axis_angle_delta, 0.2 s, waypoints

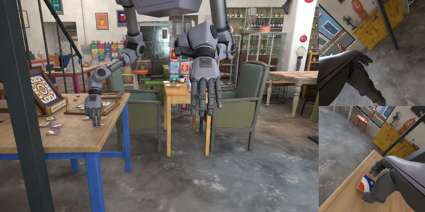R 217 -273 808, 0 0 -100, 70 72 0, 58, tips 15 10 125, 24 83 125, 5 83 126, -11 40 66, -27 37 59. L 280 320 1005, 0 0 -100, -86 -50 0, 96, tips 15 12 123, 26 -105 124, 5 -106 125, -16 -106 122, -40 -102 103. Base. Camera 783 589 1162, -75 -61 -27, -63 78 -1

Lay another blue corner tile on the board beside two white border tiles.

right position: 0.0 0.1 -0.8; gripper: 5.0; thumb: 0.0 0.5 0.0; index: 0.0 -0.6 0.0; middle: 0.0 -0.6 0.0; ring: 0.0 0.0 0.0; little: 0.0 0.0 0.0
left index: 0.0 0.0 0.0; middle: 0.0 0.0 0.0
base: 0.0 0.0 0.0
